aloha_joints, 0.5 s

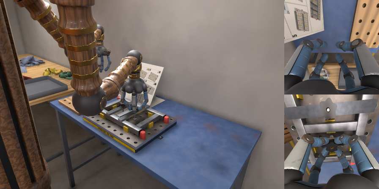R joints -72 8 48 98 -7 -103 72, 520 1 963, 0 0 -100, 65 -76 1, 32, tips 0 -25 178, 26 -1 178, 0 26 178, -26 0 179. L joints 1 32 37 79 -19 -105 7, 681 512 1057, 0 0 -100, -71 -71 0, 42, tips 0 31 179, 31 0 179, 0 -30 179, -31 0 179. Torso joints 654. Base. Camera -163 -663 1454, 69 61 -39, 67 -74 1
[0.010, 0.564, 0.647, 1.385, -0.334, -1.834, 0.117, 0.21, 0.000, 0.031, 0.179, 0.031, 0.000, 0.179, 0.000, -0.030, 0.179, -0.031, 0.000, 0.179, -1.258, 0.143, 0.839, 1.706, -0.114, -1.796, 1.264, 0.16, 0.000, -0.025, 0.178, 0.026, -0.001, 0.178, 0.000, 0.026, 0.178, -0.026, 0.000, 0.179, 0.654, 0.000, 0.000, 0.000]

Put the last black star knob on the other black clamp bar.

[0.010, 0.564, 0.646, 1.385, -0.334, -1.835, 0.116, 0.22, 0.000, 0.031, 0.179, 0.031, 0.000, 0.179, 0.000, -0.030, 0.179, -0.031, 0.000, 0.179, -1.390, 0.166, 0.999, 1.706, -0.147, -1.787, 2.207, 0.09, 0.000, -0.013, 0.172, 0.006, -0.001, 0.168, 0.000, 0.008, 0.169, -0.005, -0.002, 0.168, 0.654, 0.000, 0.000, 0.000]
